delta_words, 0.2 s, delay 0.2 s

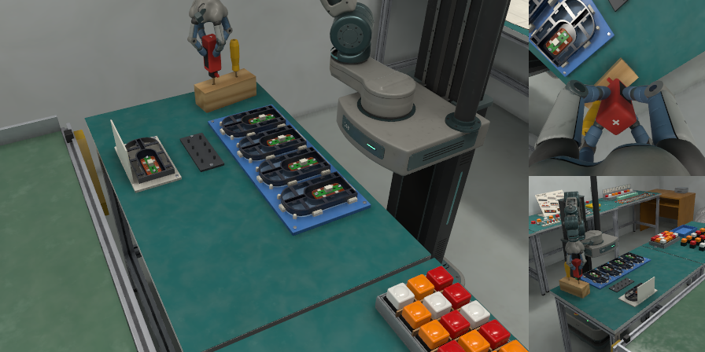R -166 682 1479, 0 100 0, -58 0 82, 35, tips 0 -27 156, 26 0 157, 0 27 156, -28 0 156. Base. Camera 1675, -1 62 78, 100 1 0

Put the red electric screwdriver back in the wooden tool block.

R right 1 down 2 close 14t500507497i489500495m500490496r511500496 B500500500
